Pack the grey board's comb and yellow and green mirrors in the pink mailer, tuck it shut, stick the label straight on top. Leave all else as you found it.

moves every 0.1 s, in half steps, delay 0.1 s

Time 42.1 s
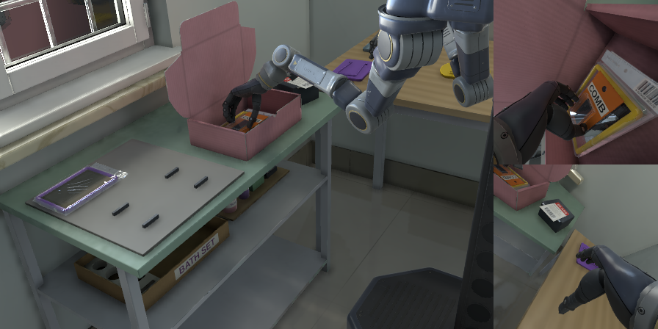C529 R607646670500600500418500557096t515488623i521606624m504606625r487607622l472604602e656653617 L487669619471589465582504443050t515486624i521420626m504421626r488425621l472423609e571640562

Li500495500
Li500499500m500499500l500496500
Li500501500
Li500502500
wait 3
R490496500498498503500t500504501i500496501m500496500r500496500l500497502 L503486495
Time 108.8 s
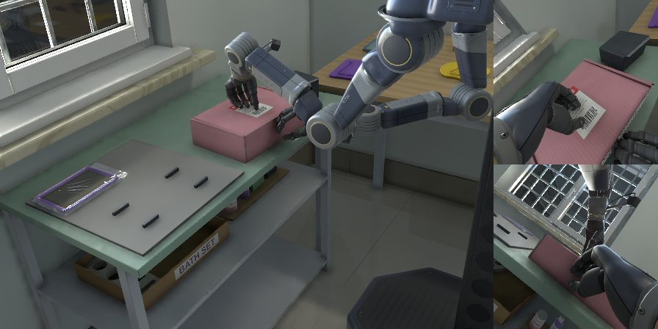C529 R518669597426564520438423517012t515533625i521560625m504560625r487559621l472563610e649656601 L499654615523597505542495410020t515471625i521436625m504436625r485420624l472433609e547642545

Rr500502501 L550522461r502513499
Rr500504501 L550524466r504522498
Rr500505502 L536524471r502519497
Rr500505501 L523518480r501517496
Rr499506502 Lr501512497
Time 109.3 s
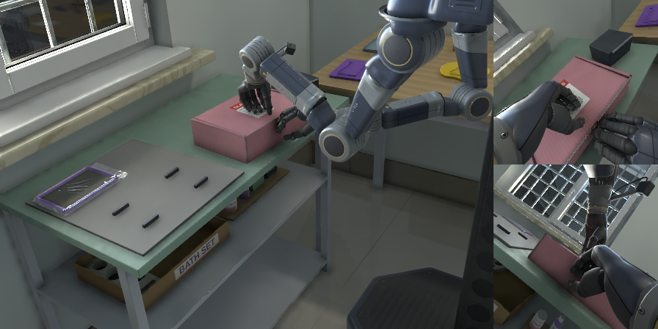C529 R519669596426564520438423517012t515533625i521560625m504560625r488559621l472563610e649656601 L508656608524597504542493409020t515471625i521436625m504436625r488438621l472433609e552647540

L504512493
Lr500497501
Rr499507502 Lm500498502r499492502
R502498501 L503502492500498500500r499492502
R507492500 L499484487503492507500r499493502
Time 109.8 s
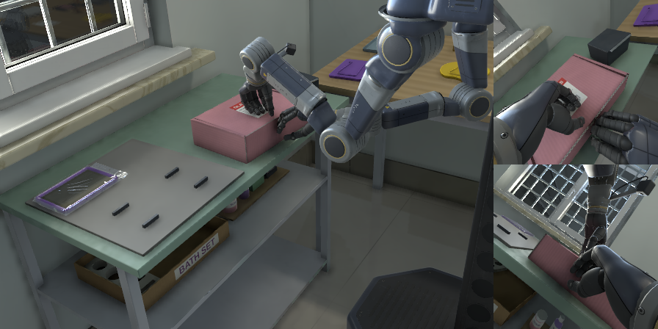C529 R519670596426564520438423518012t515533625i521560625m504560625r488560622l472563610e649656601 L508656608525597504542493410020t515471625i521436625m504436625r488438621l472433609e553647540

R513484499r499506501 L494466484505488513500m499499502
R518480498 L495452482509486516500m499500500r500499500
R523470501r500499499 L490454476510486517500t500507499i500493500m500494499r500493500l500493500
R524454507r501496499 L477460465510486517500t500515500i500485500m500486499r500486500l500486500
R524442514t500493500i500508500m500508500r501503499l500507500 L464466454509486516500t500523500i500477500m501479500r500479500l498478499
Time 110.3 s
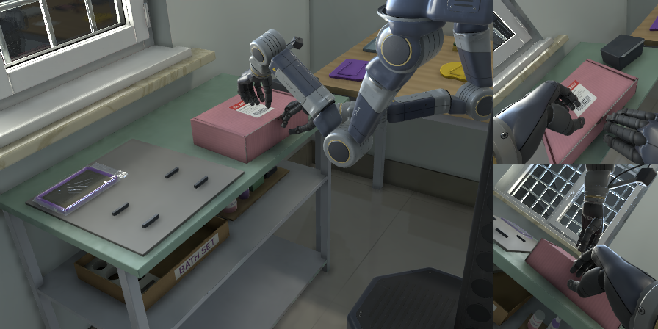C529 R524662597426564520438423518012t515533625i521560625m504560625r487564622l472563610e654655599 L504645602510599514553507416032t515477624i521429625m504429625r487429622l472427610e555649537

R524438521t500484500i500516500m500515500r501513500l500511500 L451470440509488516500t500526500i500474500m500475500r500474500l500476497
R525438527t500477499i500523500m501520500r500522500l498521500 L441474431509488516500t500524500i500475500m500476501r500473500l500478493
R529436529t500473500i500526500m501522501r500519501l500524498 L435474425509486516500t500520498i500482499m500479499r500482499l501485493
R529438529t500473500i500527500m500525501r500523500l500523496 L436476423509486516500i500490498r500490499l500491496
R528442526t500478499i500522499m500525500r500521499l501516494 L438480427509488516500r500496499
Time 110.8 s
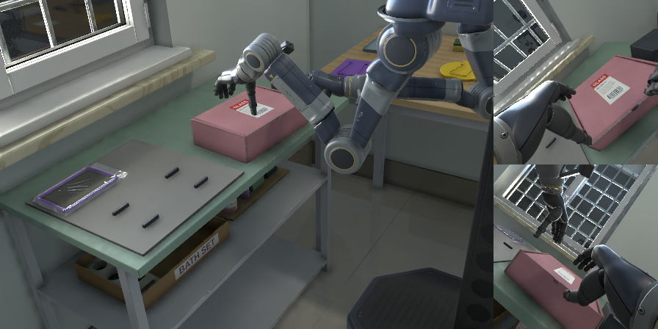C529 R531645604426564520438423518073t515502625i521593626m504588626r488589623l472592608e660654597 L487638584493597523561522424096t515510624i521396625m504395625r487396622l472397602e553650532

R525450524t500486498m500518499l501512495 L447482435509486516500
R520460521r500509499l500508496 L458486448509486516500
R514472515r500505500l500503499 L473490465507490514500
Rl500502499 L488496485504494508500
L498498496
